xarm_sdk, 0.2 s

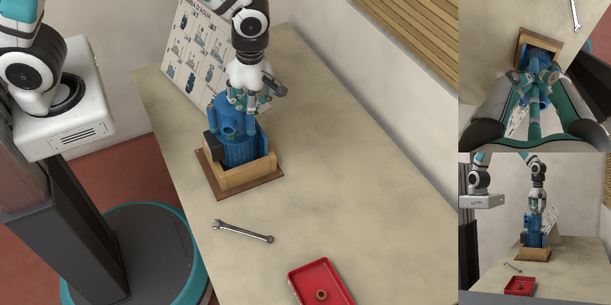R 478 -143 282, -4 6 -100, -81 59 6, 10, tips 0 -13 147, 12 -4 147, 7 10 147, -8 11 147, -12 -4 147. Base. Camera 230 -786 973, 17 60 -78, 93 -37 -8
arm.set_servo_cartesian([477.6, -142.8, 282.2, 176.5, 1.4, -126.1])
arm.set_gripper_position(54)
arm.move_thumb(0.0, -13.1, 146.9)
arm.move_index(11.9, -3.8, 146.6)
arm.move_middle(7.2, 10.4, 147.1)
arm.move_ring(-7.9, 10.7, 147.2)
arm.move_little(-12.2, -4.1, 146.7)
base.move(0.0, 0.0, 0.0)

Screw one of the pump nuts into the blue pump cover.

arm.set_servo_cartesian([477.7, -142.4, 275.8, 176.5, 1.4, -126.2])
arm.set_gripper_position(43)
arm.move_thumb(0.0, -11.2, 146.7)
arm.move_index(10.9, -3.4, 146.6)
arm.move_middle(6.1, 8.8, 147.0)
arm.move_ring(-6.6, 9.1, 147.1)
arm.move_little(-10.6, -3.6, 146.7)
